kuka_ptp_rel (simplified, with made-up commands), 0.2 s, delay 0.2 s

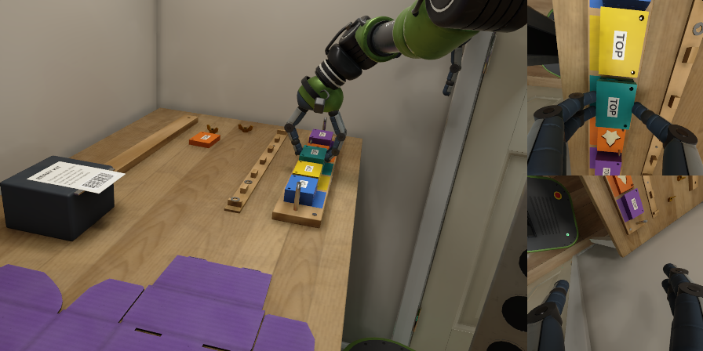R joints 2 -42 136 -1 -110 -2, 230 -225 207, 41 0 -91, 91 0 41, 126, tips 0 -75 146, 12 74 147, -12 74 147. L joints -45 -16 93 -40 -66 -99, 327 64 52, -1 -1 -100, 92 40 -2, 45, tips 0 30 145, 12 -31 147, -12 -31 147. Torso joints 816. Base. Camera -105 880 373, 52 -76 -39, -80 -59 9

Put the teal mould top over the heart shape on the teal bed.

L: PTP_REL {A1 0.00, A2 0.12, A3 -0.42, A4 -0.09, A5 0.23, A6 0.22}
L: GRIP(29.8)
